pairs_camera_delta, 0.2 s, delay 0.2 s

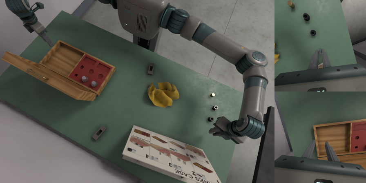R -544 -305 903, -4 33 94, 74 64 -19, 44. L 416 222 804, -5 33 94, 74 65 -19, 15. Base. Camera 900, 4 -33 -94

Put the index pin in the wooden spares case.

R: position x=+0 y=+0 z=+0 rotation rx=+0.0 ry=+0.1 rz=+0.0 | L: position x=-97 y=-58 z=-35 rotation rx=+0.2 ry=+0.2 rz=+0.0 grip=-15 | base forward=+0 left=+0 turn_left=+0.0
